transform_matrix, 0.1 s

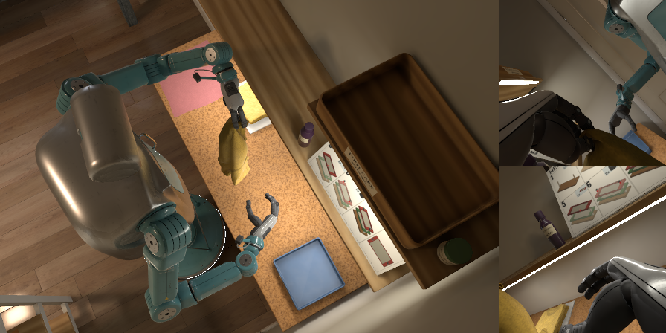R 317 -250 299, 30 92 -26, 95 -31 0, 52, tips 15 13 124, 21 80 126, 4 80 125. L 388 -44 480, -11 -49 -87, 20 84 -50, 0, tips 15 -44 122, 26 -54 125, 4 -57 124. Base. Camera 108 -497 1698, 17 25 -95, 81 -59 -1
right matrix: 0.081 0.951 0.299 0.317 0.247 -0.310 0.918 -0.250 0.965 -0.001 -0.261 0.299; gripper: 0.052; thumb: 0.015 0.013 0.124; index: 0.021 0.080 0.126; middle: 0.004 0.080 0.125
left matrix: -0.974 0.200 -0.106 0.388 0.226 0.845 -0.486 -0.044 -0.008 -0.497 -0.868 0.480; gripper: 0.000; thumb: 0.015 -0.044 0.122; index: 0.026 -0.054 0.125; middle: 0.004 -0.057 0.124
base: 0.000 0.000 0.000

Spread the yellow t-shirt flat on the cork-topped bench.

right matrix: 0.081 0.951 0.300 0.317 0.248 -0.311 0.918 -0.250 0.965 0.000 -0.261 0.300
left matrix: -0.974 0.201 -0.105 0.388 0.227 0.844 -0.486 -0.044 -0.009 -0.497 -0.868 0.482; thumb: 0.018 -0.065 0.112; index: 0.020 -0.039 0.117; middle: 0.004 -0.050 0.121
